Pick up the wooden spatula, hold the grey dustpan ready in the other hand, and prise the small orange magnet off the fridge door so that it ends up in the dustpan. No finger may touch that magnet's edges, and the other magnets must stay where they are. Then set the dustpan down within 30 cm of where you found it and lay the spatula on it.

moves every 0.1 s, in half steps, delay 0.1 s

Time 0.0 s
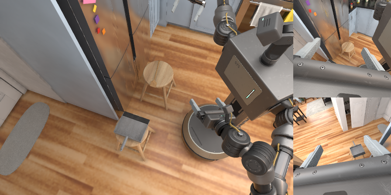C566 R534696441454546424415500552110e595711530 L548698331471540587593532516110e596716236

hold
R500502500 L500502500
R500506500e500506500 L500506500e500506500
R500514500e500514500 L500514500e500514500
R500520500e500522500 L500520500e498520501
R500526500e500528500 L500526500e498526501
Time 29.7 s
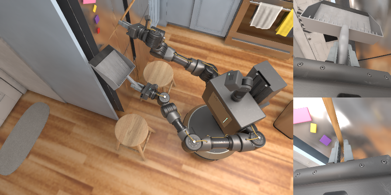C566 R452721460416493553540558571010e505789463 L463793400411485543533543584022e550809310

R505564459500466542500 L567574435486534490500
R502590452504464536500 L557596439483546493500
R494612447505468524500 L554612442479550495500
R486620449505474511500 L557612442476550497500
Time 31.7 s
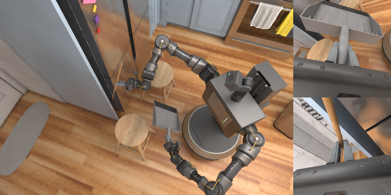C566 R427840425400507507510554583010e511797482 L521899341475544586580560493022e582835247

R507642510506496471500e496586518 L542616448504484468500
R517638513508498470500 L540614446506482467500
R527638517511500467500 L541618444507478465500
R537636520513500466500 L541614444509474464500
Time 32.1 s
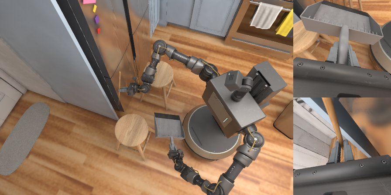C566 R429869427404527506519548586010e509813484 L530923330476549584592539504022e589847245

R546636526514502465500e493550490 L541614444510470466500
R552634532516504464500e491548484 L540614442513468466500
R559630534518506463500e486546478 L538610443513468471500
R566626537522508462500 L532598445513468473500
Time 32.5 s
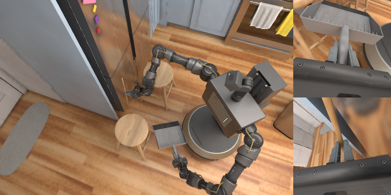C566 R438897432413549511530533590010e508824483 L538947319470550581595515526022e598861245

R571624540524510461500 L529578457510474480500
R572618542525512463500 L518554470508482487500
R573612544525512463500e482546441 L510530483505490494500
R571600540524514465500e482542437
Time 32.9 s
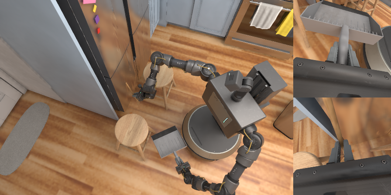C566 R452922440430567525541509591010e505835476 L542962311463550578591501542022e606873247

R558576532520512473500e487536448 L500500500503498500500
R542552524514508482500
R525530514510504490500
R511512505504502495500
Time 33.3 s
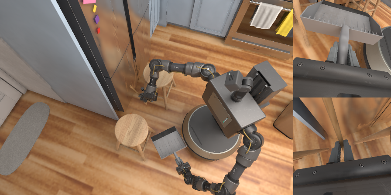C566 R463936446444574539548490587010e503842466 L543962310463550578590500543022e607874247

hold
hold
hold
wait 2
R500504500 L500502500
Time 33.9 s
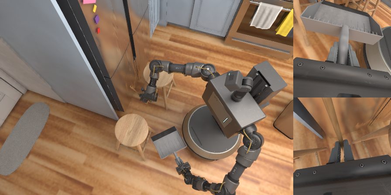C566 R464937447446574540548489587010e503843465 L543962310463550578590500543022e607874247

R500512500e499512498 L500510500e502514499
R500524500e499524498 L501522502e502524499
R500532500e500534500 L501532502e503534498
R500538500e500540500 L500538500e503542500
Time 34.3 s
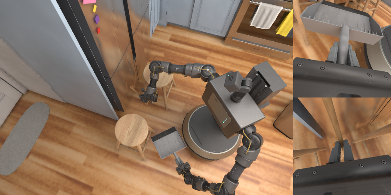C566 R464940447446574540548489587010e502846464 L543966310463550578590500543022e607876247

R500548500e500548500 L500546500e502550503
R500556500e500554497 L500554500e502554506
R500554500e500552497 L500552500e501554504
R500550500e500550500 L500550500e502552503
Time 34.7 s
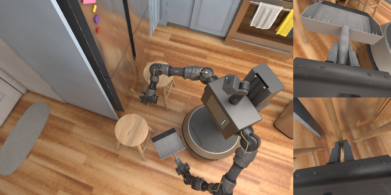C566 R464951447446574540548489587010e503855464 L543976310463550578590500543022e607886248

R500544500e500546500 L500544500e503548500
R500544500e500546500 L500542500e503546500
R502546499e500546500 L500542500e503546500
R500544500e500546500 L500540500e503544500
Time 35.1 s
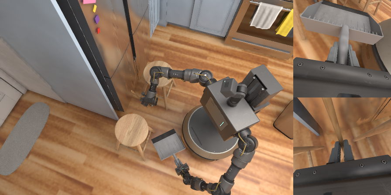C566 R464960447446574540548489587010e503865464 L543986310463550578590500543022e607896248

R500544500e500544500 L500542500e503546500
R500544500e500546500 L500544500e503548500
R500544500e500546500 L500544500e503548500
R500544500e500546500 L500542500e503546500
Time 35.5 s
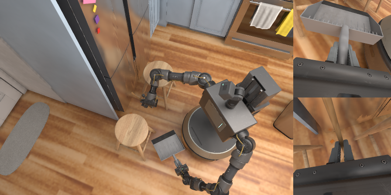C566 R464970447446574539548489587010e503874464 L543995310463550578590500543022e607905248

R501542502e500544500 L500540500e502544499
R500542500e500544500 L500542500e503546498
R500548500e500548500 L500546500e503550500
R500548500e500550500 L500548500e504550502
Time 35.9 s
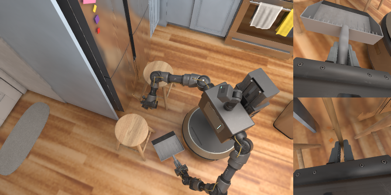C566 R464979447446574540548489587010e503883464 L543999310463550578590500543022e607914248

R500546500e500546500 L500544500e503548500
R500544500e500546500 L501542502e503548500
R502546499e499546498 L500544500e503548500
R502546499e499548498 L500546500e503548500
